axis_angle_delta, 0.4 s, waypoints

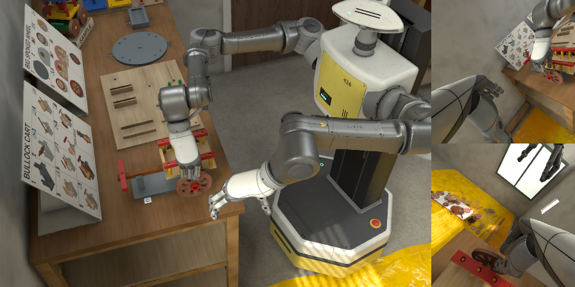R 699 55 140, -2 -8 -100, 22 97 -8, 9, tips 16 33 134, 17 69 136, 7 47 76, -11 43 70. L 689 321 293, 0 0 -100, -86 52 0, 104, tips 9 10 133, 25 -112 135, 7 -113 135, -11 -113 131. Base. Camera 996 826 1174, -29 -60 -74, -88 47 -3

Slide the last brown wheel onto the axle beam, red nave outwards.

right position: 0.3 1.7 3.4; rotation: -0.07 -0.31 -0.95 16.7; gripper: 0.8; thumb: 0.0 0.0 0.0; index: 0.0 -0.1 0.0; middle: 0.0 0.0 0.3; ring: 0.0 0.0 0.0
left position: 0.0 0.0 0.0; rotation: -0.75 0.61 -0.24 0.1
base: 0.0 0.0 0.0
